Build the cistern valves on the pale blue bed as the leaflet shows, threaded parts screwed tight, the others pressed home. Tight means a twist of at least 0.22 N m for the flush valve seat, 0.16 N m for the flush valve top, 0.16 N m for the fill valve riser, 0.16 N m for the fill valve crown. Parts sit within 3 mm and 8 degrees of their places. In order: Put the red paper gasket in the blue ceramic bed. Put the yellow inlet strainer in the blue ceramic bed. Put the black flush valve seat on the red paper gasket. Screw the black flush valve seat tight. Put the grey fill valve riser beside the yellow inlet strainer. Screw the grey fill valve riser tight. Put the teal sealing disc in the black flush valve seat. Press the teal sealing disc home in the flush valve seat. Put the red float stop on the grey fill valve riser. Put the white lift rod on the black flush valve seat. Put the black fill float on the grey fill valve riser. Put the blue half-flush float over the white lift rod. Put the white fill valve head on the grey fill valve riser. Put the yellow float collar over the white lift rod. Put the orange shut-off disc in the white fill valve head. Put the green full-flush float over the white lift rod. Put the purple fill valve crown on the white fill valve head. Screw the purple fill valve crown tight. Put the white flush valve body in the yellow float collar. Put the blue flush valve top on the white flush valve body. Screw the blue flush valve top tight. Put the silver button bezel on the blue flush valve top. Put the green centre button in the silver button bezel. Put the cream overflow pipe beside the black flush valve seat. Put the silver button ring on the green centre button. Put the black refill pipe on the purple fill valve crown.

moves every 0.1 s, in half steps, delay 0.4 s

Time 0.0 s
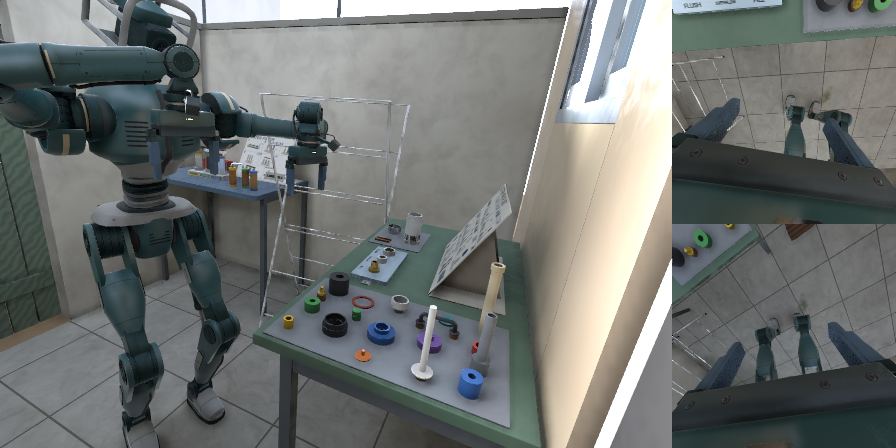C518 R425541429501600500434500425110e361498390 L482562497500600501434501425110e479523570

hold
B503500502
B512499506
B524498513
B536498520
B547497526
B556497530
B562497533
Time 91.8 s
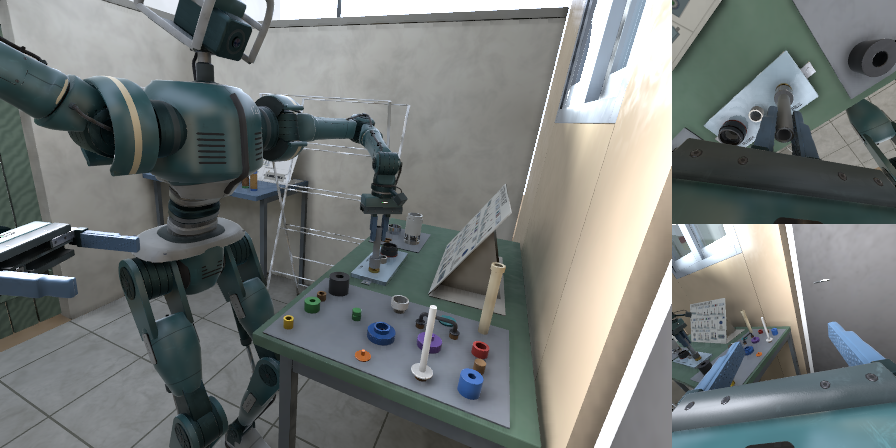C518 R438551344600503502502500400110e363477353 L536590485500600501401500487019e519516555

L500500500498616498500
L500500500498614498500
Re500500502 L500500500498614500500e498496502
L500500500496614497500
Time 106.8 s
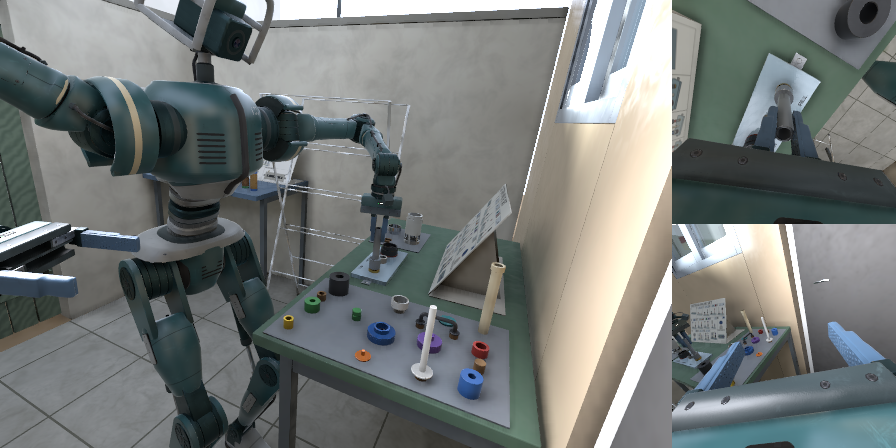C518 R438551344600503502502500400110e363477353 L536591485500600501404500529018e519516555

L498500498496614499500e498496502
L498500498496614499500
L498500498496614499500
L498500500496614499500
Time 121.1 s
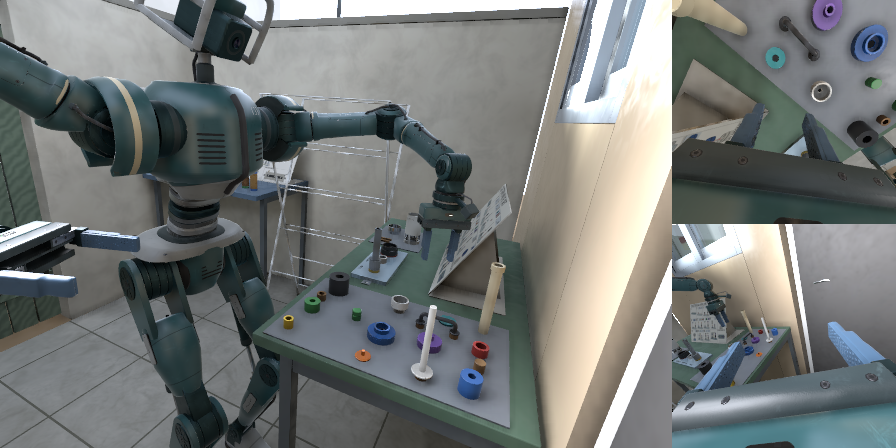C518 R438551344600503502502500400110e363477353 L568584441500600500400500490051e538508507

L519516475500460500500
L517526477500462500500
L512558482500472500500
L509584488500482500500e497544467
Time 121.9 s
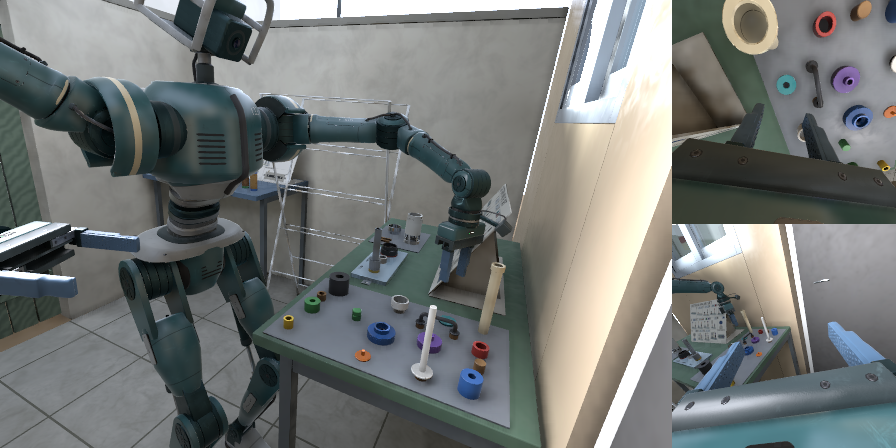C518 R438551344600503502502500400110e363477353 L575592431500600500420500440051e538515493

hold
hold
hold
L502512492
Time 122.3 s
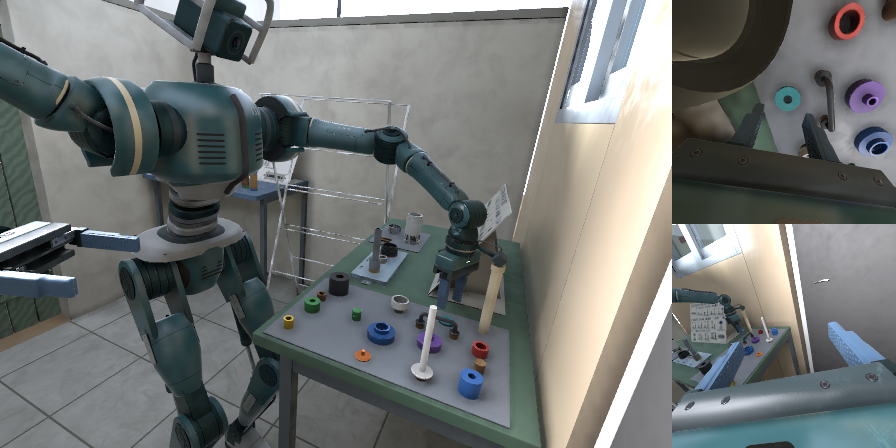C518 R438551344600503502502500400110e363477353 L575607431500600500422500437051e537523488

L501524486
L501538488
L501542494
L500538498
L500526500
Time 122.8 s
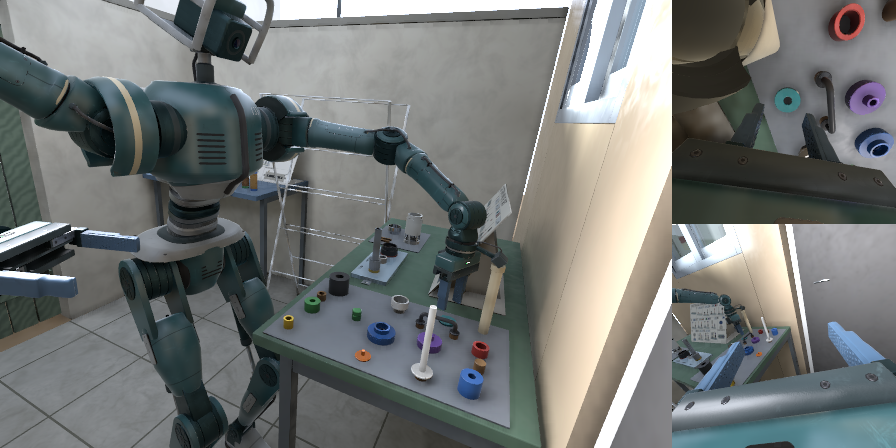C518 R438551344600503502502500400110e363477353 L576608430500600500422500437051e537524488

L500518500
L500512500500498500500
L500510500
hold
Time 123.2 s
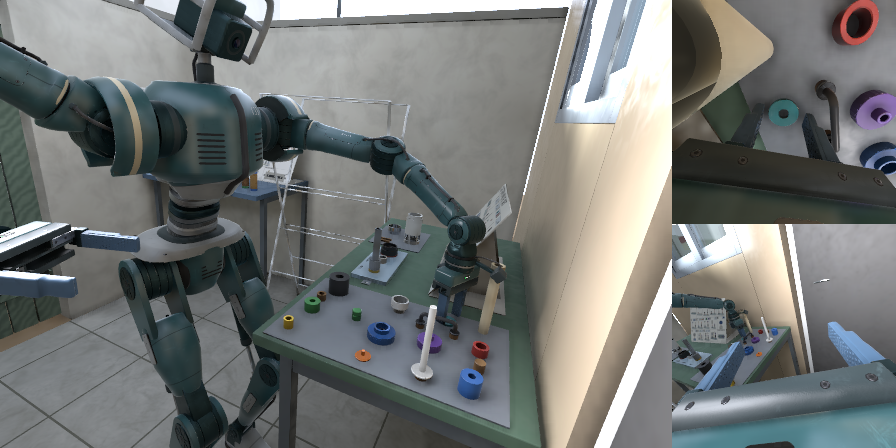C518 R438551344600503502502500400110e363477353 L576616429500600500422500438051e535529484

L500510500
hold
L500510500498502502460
L500504500498502502460
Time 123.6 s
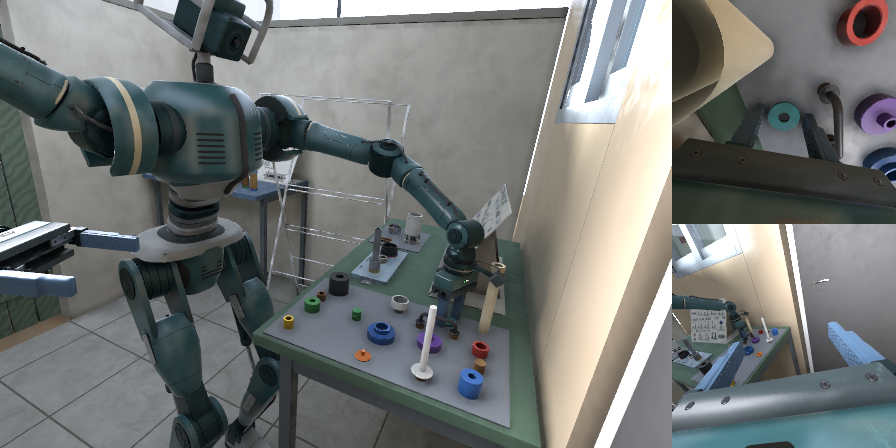C518 R437551344600503502502500400110e363477353 L576617429500600500423501437051e535531483

L498498500498500502460
L495498497498500502460
hold
L500498500
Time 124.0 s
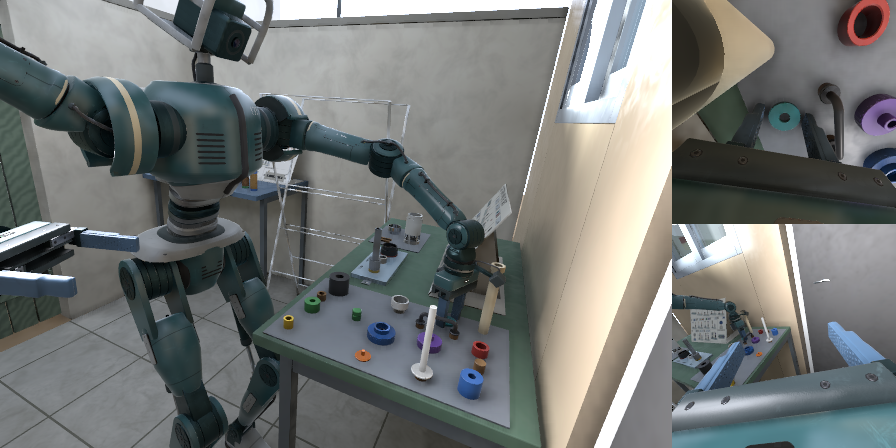C518 R438551344600503502502500400110e363477353 L576617429501600501422501437046e535531483

hold
hold
hold
L500476500
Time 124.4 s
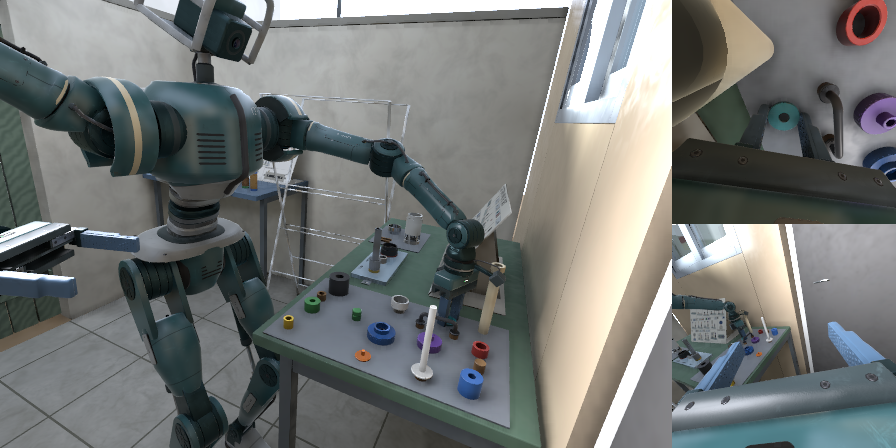C518 R438551344600503502502500400110e363477353 L576617429500600500422500437039e535531484

L500448500e510464510
L502416500e511440517
L499398506
L493394523
L488404549
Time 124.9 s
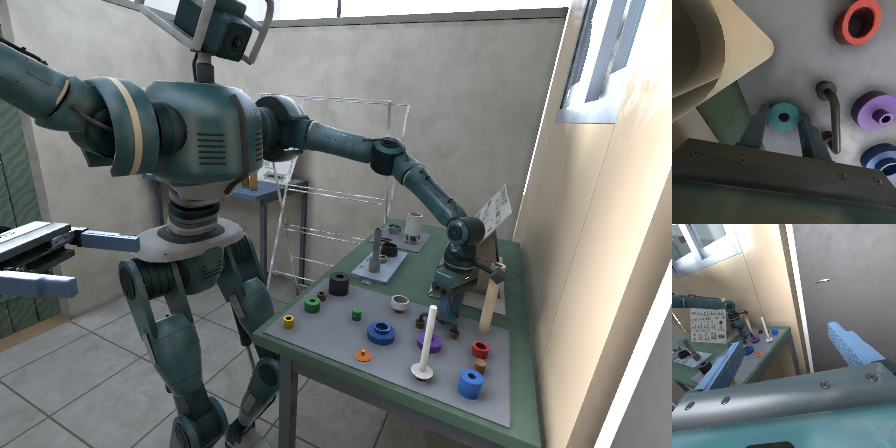C518 R438551344600503502502500400110e363477353 L576614429500600500422500437039e535529484

L480420574
L477440591502502500500
L472472604e491472609
L471498608e486486605
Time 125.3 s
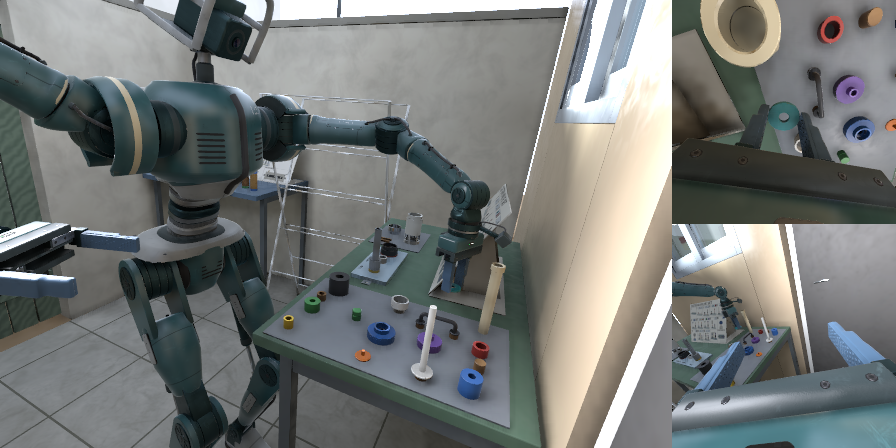C518 R438551344600503502502500400110e363477353 L575594432501600499422500437039e538516491

L471518610e480502604
L473528611e472508604
L473534611
L471532608
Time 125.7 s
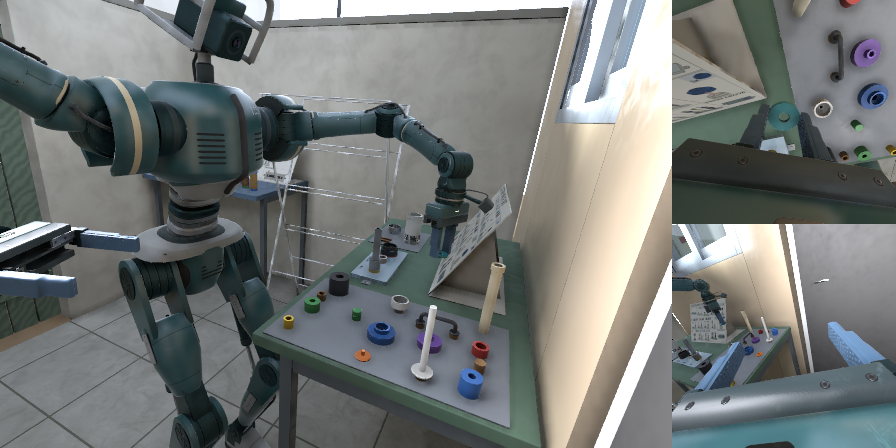C518 R438551344600503502502500400110e363477353 L570583451501600500422501437039e538507512

L471532608
L473532609
L473532609500500500500
L473532609
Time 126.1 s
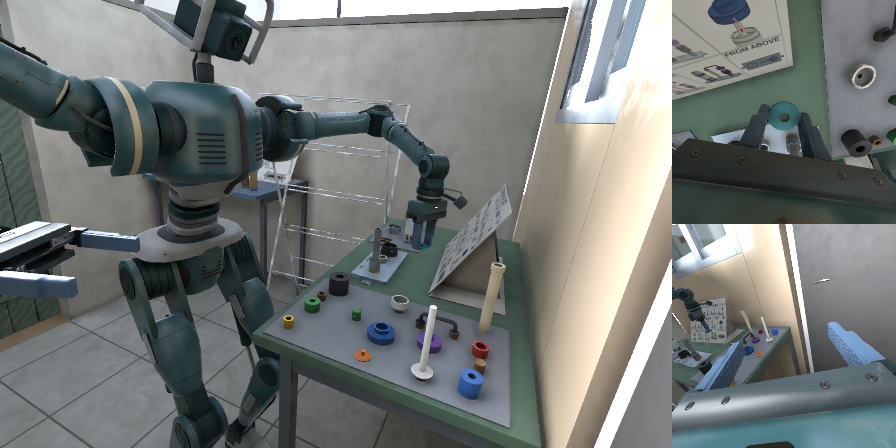C518 R438551344600503502502500400110e363477353 L564589474500600500422500437039e532509534

L471532608
L474532605
L477528589
L484522568
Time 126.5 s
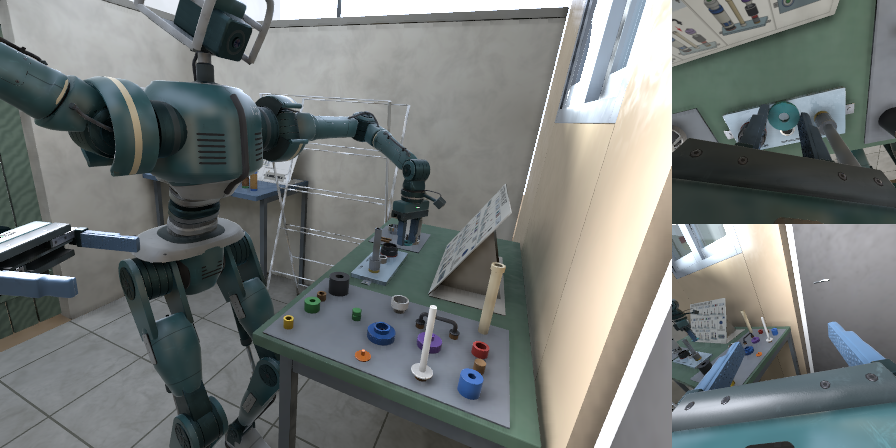C518 R438551344600503502502500400110e363477353 L557596496500600500422500437039e521515554

L490516537
L498510512
hold
L500502498500498498500
